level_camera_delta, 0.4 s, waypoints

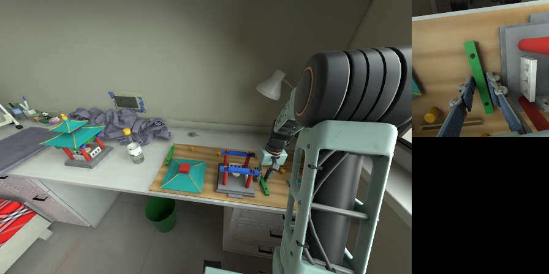R 274 557 418, 0 100 -1, -100 0 -1, 28. Base. Camera 589, 0 59 80, 100 0 0

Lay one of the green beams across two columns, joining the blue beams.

R500500500500500500473 B500500500
